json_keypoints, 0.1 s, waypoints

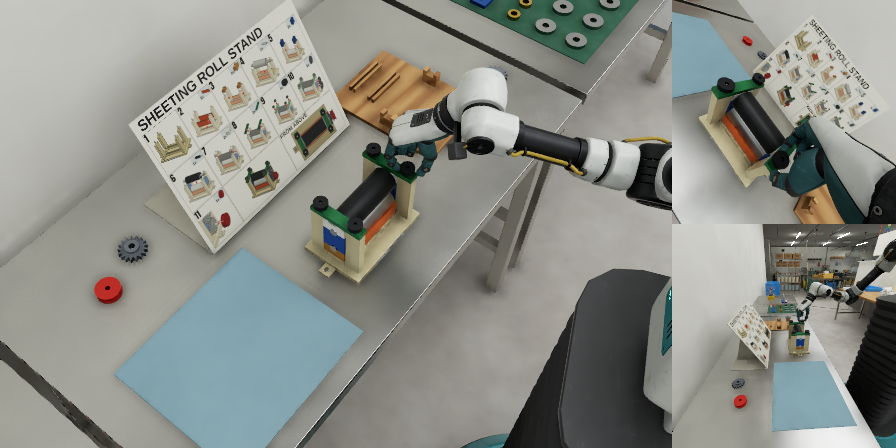R 448 -376 150, -1 -1 -100, 100 4 -1, 17, tips 16 24 125, 16 69 125, 7 43 68, -10 42 58, -22 41 52. Base. Camera 300 501 1233, 18 -54 -82, -95 -31 0
{"arm": {"points": [449.3, -375.3, 269.6, 429.6, -376.8, 149.8, 466.8, -375.4, 149.4], "thumb": [15.7, 23.8, 124.7], "index": [15.8, 68.5, 125.2], "middle": [6.6, 43.5, 68.1], "ring": [-9.9, 41.9, 57.9], "little": [-22.1, 41.0, 52.3]}, "base": [0.0, 0.0, 0.000]}

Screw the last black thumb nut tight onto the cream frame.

{"arm": {"points": [448.5, -376.8, 270.3, 433.6, -388.0, 150.3, 462.7, -365.0, 150.3], "thumb": [15.1, 24.6, 124.7], "index": [15.7, 68.5, 125.2], "middle": [6.6, 43.5, 72.8], "ring": [-9.9, 41.0, 62.8], "little": [-21.2, 38.8, 57.7]}, "base": [-0.9, -0.4, -0.001]}
